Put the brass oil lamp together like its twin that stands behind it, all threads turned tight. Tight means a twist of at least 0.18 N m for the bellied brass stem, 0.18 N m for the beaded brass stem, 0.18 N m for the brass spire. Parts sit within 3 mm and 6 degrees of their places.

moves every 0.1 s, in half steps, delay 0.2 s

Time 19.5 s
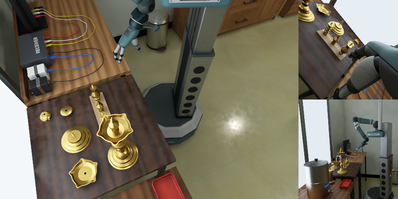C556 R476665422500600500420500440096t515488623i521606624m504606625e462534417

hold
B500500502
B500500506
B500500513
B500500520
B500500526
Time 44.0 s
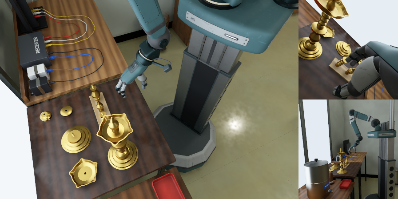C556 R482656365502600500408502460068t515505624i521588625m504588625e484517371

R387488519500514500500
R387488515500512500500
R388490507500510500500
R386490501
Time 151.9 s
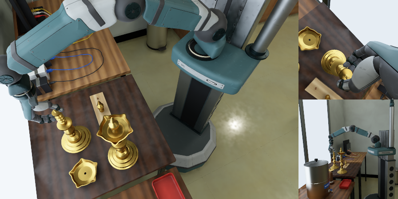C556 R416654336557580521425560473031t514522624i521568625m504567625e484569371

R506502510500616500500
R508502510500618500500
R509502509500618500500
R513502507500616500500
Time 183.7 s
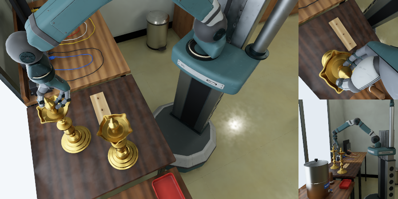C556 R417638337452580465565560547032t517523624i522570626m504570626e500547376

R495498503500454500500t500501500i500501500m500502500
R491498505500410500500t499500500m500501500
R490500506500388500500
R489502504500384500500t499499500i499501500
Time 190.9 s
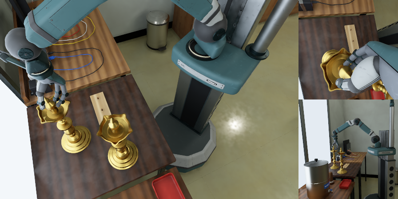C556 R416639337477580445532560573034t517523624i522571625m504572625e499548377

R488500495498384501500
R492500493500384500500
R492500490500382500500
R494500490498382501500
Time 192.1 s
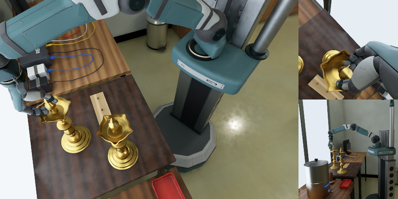C556 R416639336551580533433560457036t516521624i521572625m504573625e487565371

R511498499500384500500
R512498500500382500500m500500501
R513500502500382500500t499500501
R512500505500384500500
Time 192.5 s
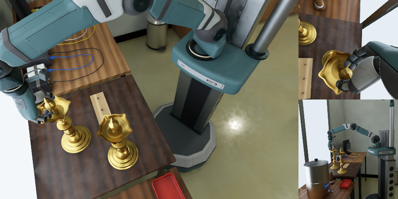C556 R417639336509580559488560421037t515520624i521572625m504573625e490562369

R509500509502384499500
R508500510502384499500
R506500510500384500500t500502500
R504500511500382500500t500503499i500501500m500499499
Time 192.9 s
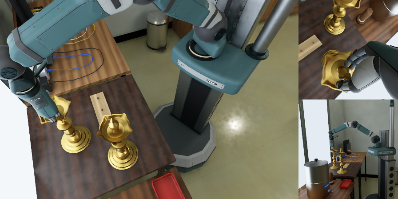C556 R417639336461580546551560439038t515520625i521572625m504573626e495555369

R500500512502382499500t501507499i500498500m500498499
R497500511502392499500t501510498i500496499m500497499
R498500505500430500500t501510498i500494499m500497499
Rt500508498
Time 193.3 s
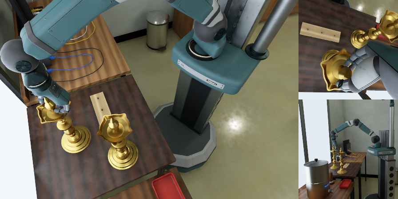C556 R417639337440580501580560498035t515522624i521572625m504572625e499549373

Rt500508499i500496500m500498500
R502500499500508500500
R503500496500548500500
R503502489500590500500t499507498
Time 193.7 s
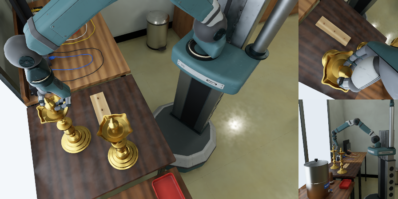C556 R417639337442580483577560523027t516527624i521569625m504569624e500548374

R502502487500614500500
R501502486500618500500t501507498
R498502485500620500500
R495502487500620500500
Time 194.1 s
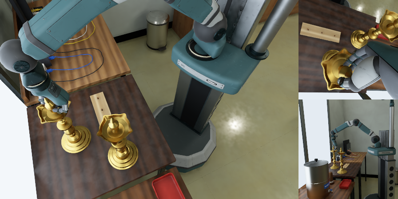C556 R417639337442580514578560481027t515527624i521569625m504569625e498551372

R493500488501618502500
R491500489501618502500
R489500492501620502500
R487500493501620502500t502507499
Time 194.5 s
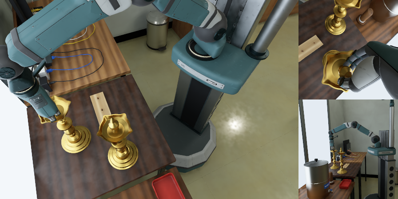C556 R417639337472580553538560430027t515527623i521568625m504569625e493558369

R488500495501620502500
R488502500501618502500
R489500501500618500500
R489500504500620500500
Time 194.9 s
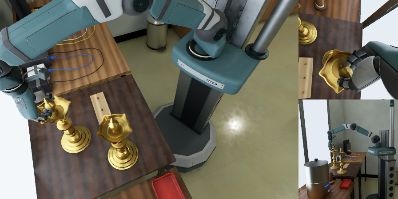C556 R417639336522580556472561425027t515527624i521568625m504569625e488564369

R490500506500620500500
R491500509500620500500
R494500510500618500500t502509499i499496499m500497500
R497500511500618500500
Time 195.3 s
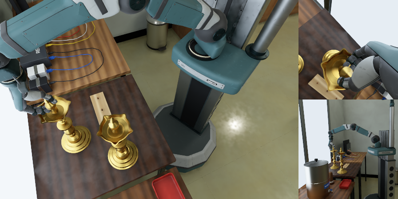C556 R417639336556580522426561471027t516527624i521568625m504569625e487564372

R500500512500620500500
R502502512500620500500t501508498i500495499
R506502510500618500500
R509502509500616500500
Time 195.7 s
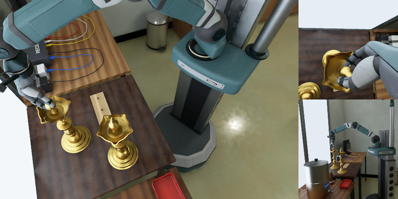C556 R416639336553580472429560537026t516528624i521568625m504569625e490557376

R510500506499616498500
R512500505501616497500
R513500502499616498500
R513500499500616500500
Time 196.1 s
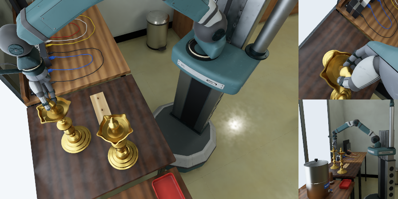C556 R416639337514580441481560578025t517528624i521568625m504568625e496550378

R514500497500616500500
R512500493500610500500t499506499i500496499
R509500495500572500500t500502500i500499500m500499500
R505500497500530500500t500499500i500501500m500501500
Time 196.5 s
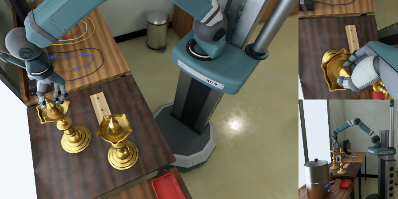C556 R416639337466580451546560565025t517528624i521568625m504568625e500547377

R502500499500508500500t500497500i500504500m500504500
Ri500504500m500505500
Rt499499500i500502500
Rm500501500
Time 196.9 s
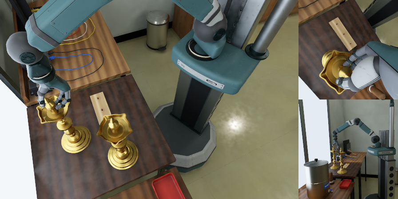C556 R417639337451580465565560547030t518525624i521569625m504570625e500547376

R500500500500492500500
R497500502500452500500t499500499
R491500505500410500500
R488500507500388500500
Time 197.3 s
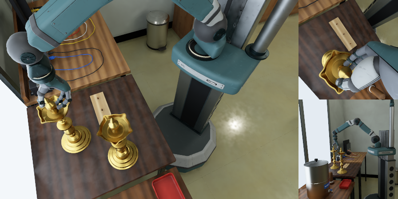C556 R417639337452580464564560548034t517523624i521572625m504573625e500547376

R488500502500382500500t499499500
R488500500500382500500t499498501i500501500
R489500497498384501500
R488500495498384501500
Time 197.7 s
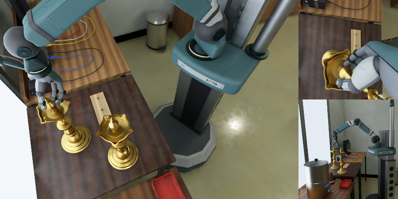C556 R416639337489580441516560579034t516523624i521572625m504573625e498548378

R490500494500384500500t499499500
R492500490500382500500
R496500489498382501500
R498500488498382501500
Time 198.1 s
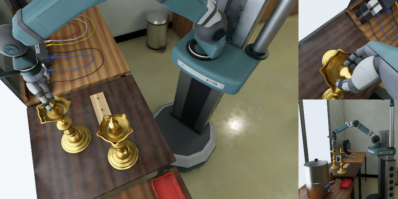C556 R416639337537580452452560564036t516521624i522573625m504573625e492554377

R498500488500384500500
R500500488500384500500
R505500488500384500500
R509500491500382500500
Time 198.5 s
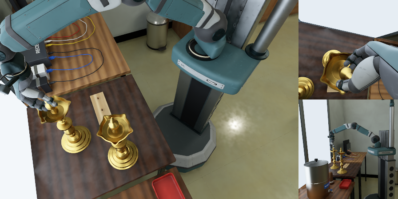C556 R416639336560580496421560505037t515521624i522573625m504573625e488561374

R510500492500384500500
R510500494500384500500
R511500496500384500500
R511498499500382500500
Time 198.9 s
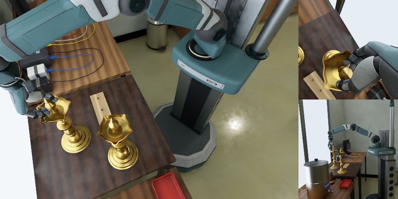C556 R417639336543580543444560444037t515521624i522573625m504573625e487565370

R512498500500382500500
R511500503500384500500
R510500506500384500500
R508500507502384499500
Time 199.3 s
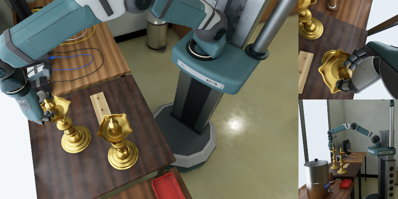C556 R417639336496580560505560420038t515520624i522573625m504573625e491561368

R509500509502382499500
R506500510500382500500
R504500511500384500500t500501500
R500500512500384500500t500505500i499498500m501498500
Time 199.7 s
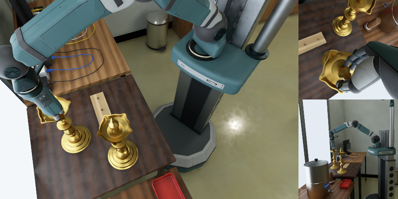C556 R417639336452580537563560451037t515520624i522573625m504573625e496554370

R499500510502390499500t501508499i499496500m501497500
R499500507502430499500t501509498i500494499m500497499
R499500503500474500500t500508498m500498499
R500500500500496500500t500509498i500495499m500496499
